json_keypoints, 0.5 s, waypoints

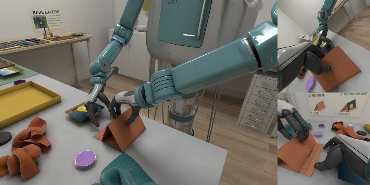R 421 -89 25, -7 64 -77, 99 11 0, 41, tips 15 9 124, 15 85 125, 6 44 74. L 411 5 70, 5 -22 -97, -20 95 -23, 26, tips 15 -26 124, 21 -66 125, 4 -67 125. Base. Camera 715 365 420, -64 -61 -47, -70 71 2
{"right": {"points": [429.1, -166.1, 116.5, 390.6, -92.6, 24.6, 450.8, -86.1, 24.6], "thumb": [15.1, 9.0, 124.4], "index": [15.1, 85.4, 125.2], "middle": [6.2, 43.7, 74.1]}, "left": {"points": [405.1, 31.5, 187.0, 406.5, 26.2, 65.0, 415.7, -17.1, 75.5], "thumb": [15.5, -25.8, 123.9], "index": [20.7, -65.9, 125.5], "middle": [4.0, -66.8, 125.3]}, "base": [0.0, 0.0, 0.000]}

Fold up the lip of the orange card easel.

{"right": {"points": [428.5, -165.4, 106.8, 390.7, -91.7, 14.9, 450.9, -85.6, 14.9], "thumb": [14.8, 9.3, 124.3], "index": [15.2, 85.1, 125.2], "middle": [6.3, 43.7, 73.4]}, "left": {"points": [402.3, 49.5, 187.5, 405.5, 27.3, 68.6, 411.5, -0.5, 77.7], "thumb": [15.5, -38.2, 121.7], "index": [20.7, -55.9, 122.5], "middle": [4.0, -60.8, 123.3]}}
